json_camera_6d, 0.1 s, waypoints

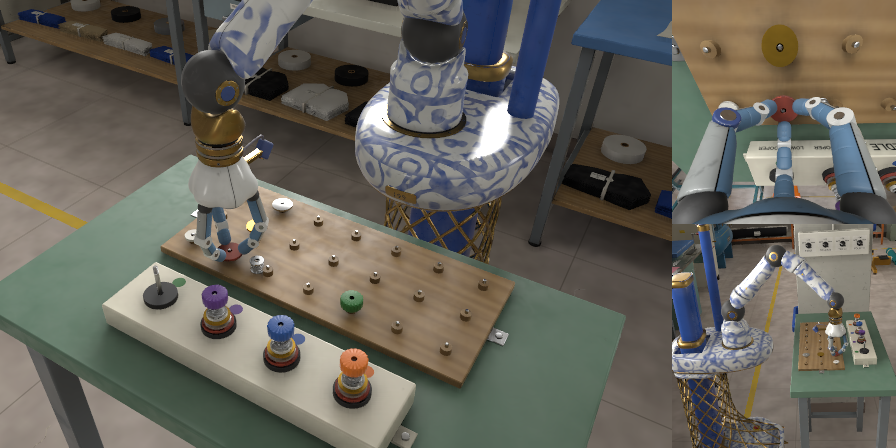R -154 28 900, -3 78 62, 46 56 -69, 23, tips 0 -18 147, 18 10 147, -17 11 147. Base. Camera 1498, 2 -79 -62
{"arm": {"position": [-0.154, 0.028, 0.900], "rotation": [0.885, -0.266, 0.381, 0.464, 0.561, -0.686], "gripper": 0.023, "thumb": [0.000, -0.018, 0.147], "index": [0.018, 0.010, 0.147], "middle": [-0.017, 0.011, 0.147]}, "base": [0.000, 0.000, 0.000]}

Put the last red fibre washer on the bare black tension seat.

{"arm": {"position": [-0.156, 0.004, 0.876], "rotation": [0.890, -0.261, 0.375, 0.455, 0.563, -0.690], "gripper": 0.008, "thumb": [0.000, -0.001, 0.138], "index": [-0.003, -0.002, 0.135], "middle": [0.003, -0.002, 0.135]}, "base": [0.000, 0.000, 0.000]}
